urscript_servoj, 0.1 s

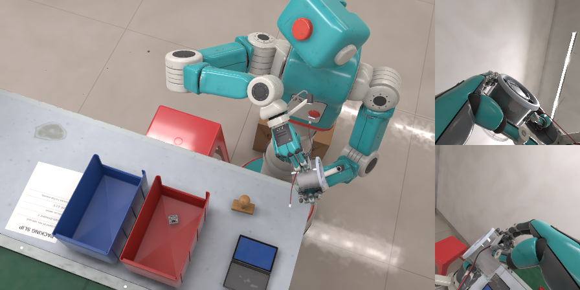R joints 117 43 -73 122 -104 57 -96, 326 20 395, 12 62 -77, 91 25 33, 19, tips 11 17 82, 15 46 83, 3 45 83, -6 28 37, -14 28 33. L joints 21 10 -31 114 38 32 101, 330 41 364, -11 -41 91, -92 -30 -24, 63, tips 10 22 73, 14 -84 73, 3 -84 74, -8 -84 71, -19 -80 58. Torso joints 328. Camera 759 -38 1228, -44 -13 -89, -33 94 3
servoj([2.0482, 0.7549, -1.2826, 2.1355, -1.8102, 0.9989, -1.6673]) # right
rq_move(179) # right
set_thumb([0.011, 0.017, 0.082]) # right
set_index([0.015, 0.046, 0.083]) # right
set_middle([0.003, 0.045, 0.083]) # right
set_ring([-0.006, 0.028, 0.037]) # right
set_little([-0.014, 0.028, 0.033]) # right
servoj([0.3749, 0.1731, -0.5365, 1.9879, 0.6709, 0.5658, 1.7548]) # left
rq_move(0) # left
set_thumb([0.010, 0.022, 0.073]) # left
set_index([0.014, -0.084, 0.073]) # left
set_middle([0.003, -0.084, 0.074]) # left
set_ring([-0.008, -0.084, 0.071]) # left
set_little([-0.019, -0.080, 0.058]) # left
set_torso([0.328])

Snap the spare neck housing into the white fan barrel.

servoj([2.0544, 0.7587, -1.2768, 2.1300, -1.7948, 1.0022, -1.6774]) # right
rq_move(241) # right
set_thumb([0.012, 0.040, 0.074]) # right
set_index([0.014, 0.034, 0.079]) # right
set_middle([0.003, 0.034, 0.078]) # right
set_ring([-0.006, 0.028, 0.036]) # right
rq_move(1) # left
set_index([0.014, -0.083, 0.073]) # left
set_middle([0.002, -0.083, 0.075]) # left
